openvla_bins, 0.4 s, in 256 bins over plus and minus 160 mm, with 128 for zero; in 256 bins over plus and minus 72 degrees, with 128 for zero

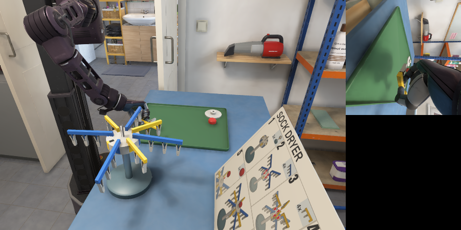R -102 30 898, 58 81 5, 57 -46 68, 3, tips 15 26 91, 16 46 92, 6 37 54, -9 35 48, -18 34 44. Base. Camera 556, -1 -86 -52

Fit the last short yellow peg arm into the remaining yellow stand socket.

127 124 123 126 128 127 0 128 128 128 128 128 128 128 128 128 128 128 128 128 128 128 128 128 128
